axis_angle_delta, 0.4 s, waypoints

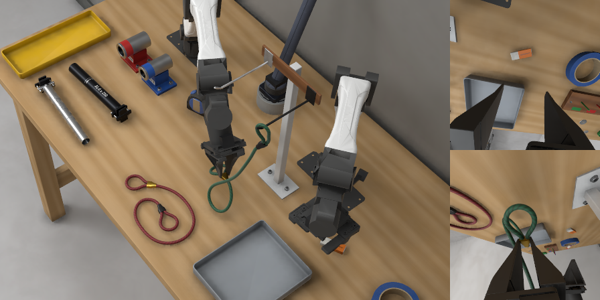R 318 167 104, 17 59 -79, -97 26 -2, 18. L 232 466 139, 2 4 -100, -3 100 4, 75. Camera 1035 1000 1597, -40 -47 -79, -78 62 3

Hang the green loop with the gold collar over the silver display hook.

right position: 4.3 -2.2 5.8; rotation: 0.69 -0.08 -0.72 24.9; gripper: 1.5
left position: 0.0 0.0 0.0
